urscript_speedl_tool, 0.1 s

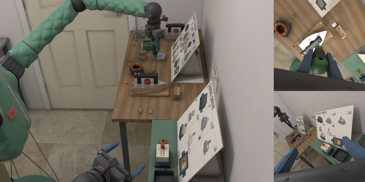R -70 834 758, 58 22 78, 73 27 -63, 110. L 55 869 1547, 4 100 3, 50 0 -86, 31. Base. Camera 1151, -3 60 80, 100 5 0

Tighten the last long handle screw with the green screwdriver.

speedl(in_tool([0.000, 0.000, 0.000, 0.00, 0.00, 0.00]), a=5) # right
rq_move(0) # right
speedl(in_tool([0.001, 0.004, 0.000, -0.09, 0.01, 1.79]), a=5) # left
rq_move(204) # left
set_base([0.000, 0.000, 0.00])
